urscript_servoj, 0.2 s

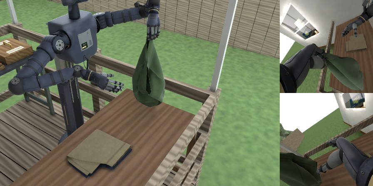R joints 11 73 -23 141 15 -41 136, 484 -188 421, 47 80 -37, 86 -51 0, 96, tips 15 -12 123, 21 105 124, 3 106 125, -12 107 122, -28 103 103. L joints 102 37 -67 88 106 -76 -7, 546 81 592, 5 -11 -99, -44 89 -12, 0, tips 15 -56 118, 22 -61 127, 2 -58 126, -13 -51 121, -28 -53 110. Torso joints 833. Base. Camera 1187 -1194 1224, -39 71 -59, 87 49 2
servoj([0.1926, 1.2802, -0.4064, 2.4644, 0.2622, -0.7210, 2.3744]) # right
rq_move(0) # right
set_thumb([0.015, -0.012, 0.123]) # right
set_index([0.021, 0.105, 0.124]) # right
set_middle([0.003, 0.106, 0.125]) # right
set_ring([-0.012, 0.107, 0.122]) # right
set_little([-0.028, 0.103, 0.103]) # right
servoj([1.7783, 0.6535, -1.1770, 1.5433, 1.8495, -1.3327, -0.1280]) # left
rq_move(255) # left
set_thumb([0.015, -0.056, 0.118]) # left
set_index([0.022, -0.061, 0.127]) # left
set_middle([0.002, -0.058, 0.126]) # left
set_ring([-0.013, -0.051, 0.121]) # left
set_little([-0.028, -0.053, 0.110]) # left
set_torso([0.833])
set_base([0.000, 0.000, 0.0000])

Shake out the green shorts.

servoj([0.2062, 1.2899, -0.4108, 2.4661, 0.2803, -0.7399, 2.3657]) # right
set_index([0.021, 0.106, 0.124]) # right
set_middle([0.004, 0.106, 0.125]) # right
set_little([-0.028, 0.105, 0.102]) # right
servoj([1.8086, 0.6779, -1.2120, 1.5991, 1.8329, -1.3037, -0.0421]) # left
set_thumb([0.021, -0.079, 0.102]) # left
set_index([0.020, -0.033, 0.114]) # left
set_middle([0.005, -0.044, 0.119]) # left
set_base([0.000, 0.000, -0.0005])
